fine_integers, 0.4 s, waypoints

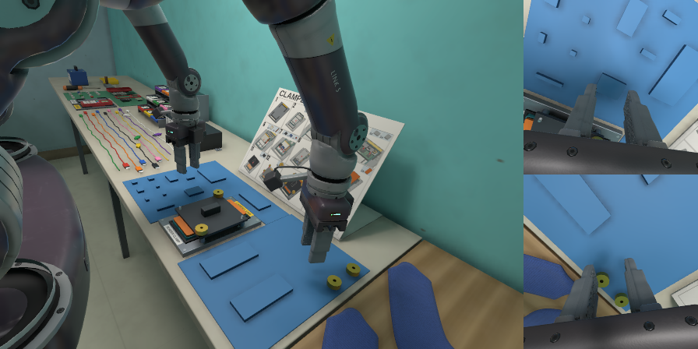R 477 -206 78, -1 1 -100, 49 87 0, 35. L 432 211 79, 0 -1 -100, 96 28 0, 36. Base. Camera 137 -439 421, 58 67 -46, 78 -62 8
47699,-20601,7808,-7926,-30327,-101,3481,43239,21059,7861,18818,25124,-87,3557,0,0,0

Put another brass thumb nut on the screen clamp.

50260,-24696,4795,-4197,-31153,54,3481,42180,24956,7581,10289,29682,6,3557,-11,17,1
